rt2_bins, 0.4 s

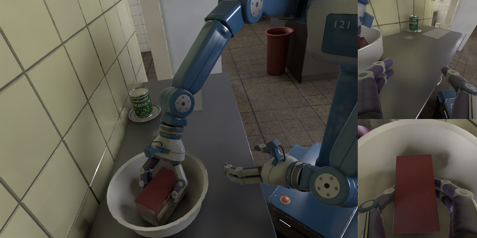R 810 -176 843, 54 14 -83, 26 -97 1, 62, tips 0 -43 145, 12 36 147, -12 36 147. L 595 -73 857, -11 -93 -36, -99 12 0, 100, tips 0 59 145, 12 -58 147, -12 -58 147. Camera 984 195 1335, -49 -66 -57, -73 67 -15

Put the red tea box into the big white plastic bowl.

0 126 127 133 128 128 128 49 128 114 128 128 147 128 128 146 128 128 128 128 128 128 128 52 128 128 128 128 128 128 128 128 128
